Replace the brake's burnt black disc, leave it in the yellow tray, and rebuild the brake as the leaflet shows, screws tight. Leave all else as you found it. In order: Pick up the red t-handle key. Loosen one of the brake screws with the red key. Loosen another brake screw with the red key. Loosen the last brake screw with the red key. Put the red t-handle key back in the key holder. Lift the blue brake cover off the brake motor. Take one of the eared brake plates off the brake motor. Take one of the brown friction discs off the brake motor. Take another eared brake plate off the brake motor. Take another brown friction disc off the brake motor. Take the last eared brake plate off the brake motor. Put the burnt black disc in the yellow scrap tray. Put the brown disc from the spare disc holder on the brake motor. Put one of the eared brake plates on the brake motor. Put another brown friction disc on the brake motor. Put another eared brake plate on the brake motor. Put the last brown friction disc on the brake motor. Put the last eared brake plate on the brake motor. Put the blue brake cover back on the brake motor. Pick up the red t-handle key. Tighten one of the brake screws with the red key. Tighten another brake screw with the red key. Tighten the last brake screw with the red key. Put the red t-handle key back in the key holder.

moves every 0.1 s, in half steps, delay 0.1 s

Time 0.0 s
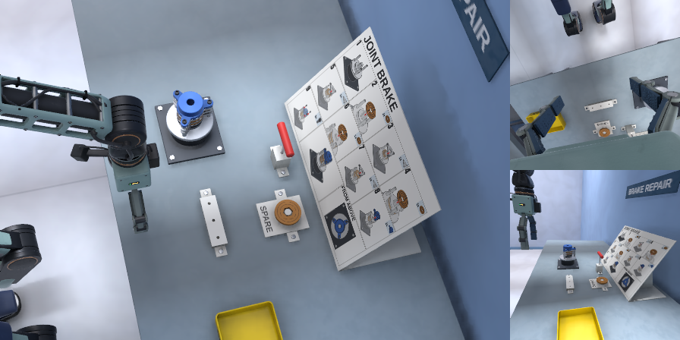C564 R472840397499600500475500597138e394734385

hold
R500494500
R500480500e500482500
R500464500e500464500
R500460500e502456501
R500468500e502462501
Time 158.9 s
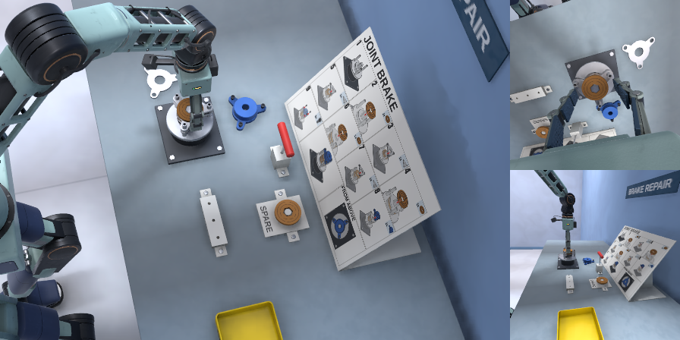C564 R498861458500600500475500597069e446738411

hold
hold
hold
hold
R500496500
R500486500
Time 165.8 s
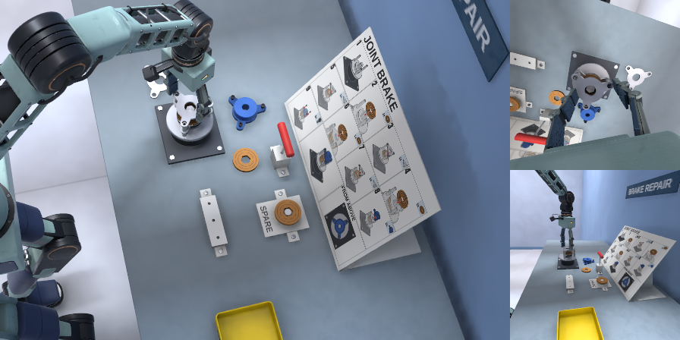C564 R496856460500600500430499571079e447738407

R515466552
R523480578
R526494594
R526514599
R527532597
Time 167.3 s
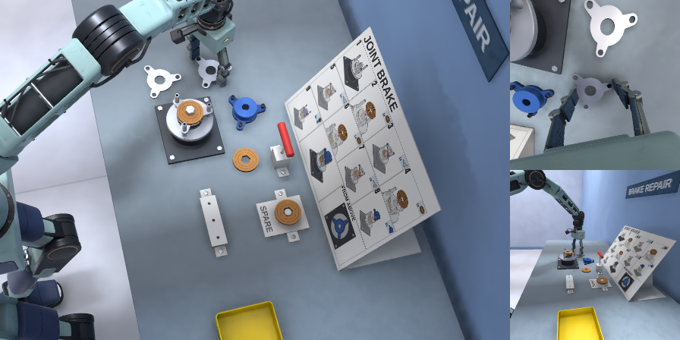C564 R507884500500600500430500571079e463771437

R500504500
hold
hold
R501504498500500500513
hold
hold
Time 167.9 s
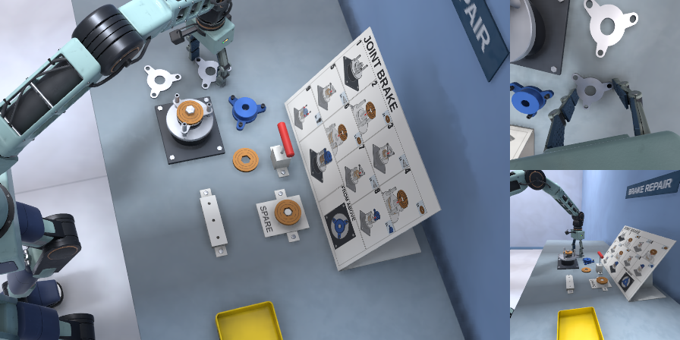C564 R507884500500600500430500571081e463772437

hold
R500494500
R500482500
R500462500
R499442496500506500500
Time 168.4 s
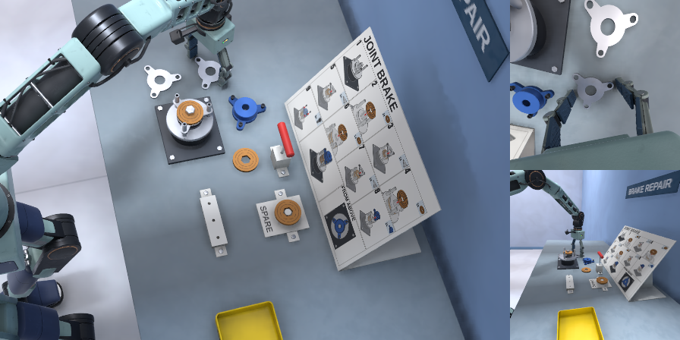C564 R507882499500600500430500571092e462769436

R496426486500514500500
R494416470500520500500
R490414452500526500500e477434451
R487424436499530502500e473432444
R485440423499532502500
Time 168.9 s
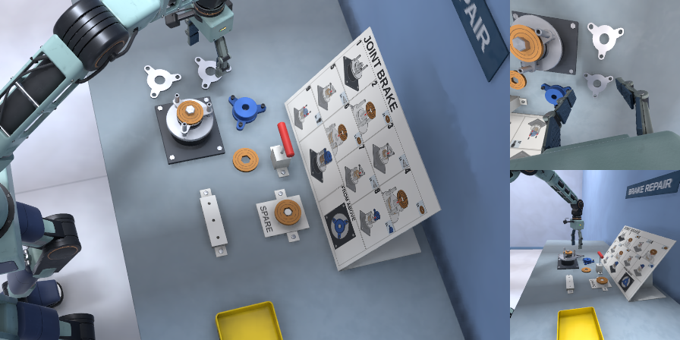C564 R506863493501600500441500581092e458757429

R480454412499532502500
R478470405499532502500
R479486403499528502500
R482506409499522502500
R486522427499516502500
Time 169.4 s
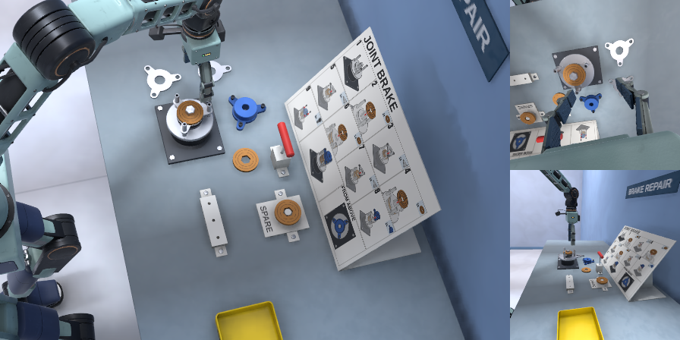C564 R500852467501600501469499595092e445738411

R491532454
R496536482497502501500
R499534496
R499530502
R499524502
